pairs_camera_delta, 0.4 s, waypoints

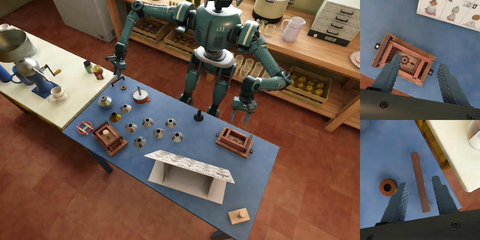R -456 -322 1475, -31 73 61, -69 -62 39, 37. L 301 4 1052, -11 82 57, -96 -23 14, 56. Base. Camera 1152, 0 -53 -85

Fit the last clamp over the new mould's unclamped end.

R: position x=-4 y=+20 z=+24 rotation rx=+0.2 ry=-0.2 rz=+0.5 | L: position x=+0 y=+0 z=+0
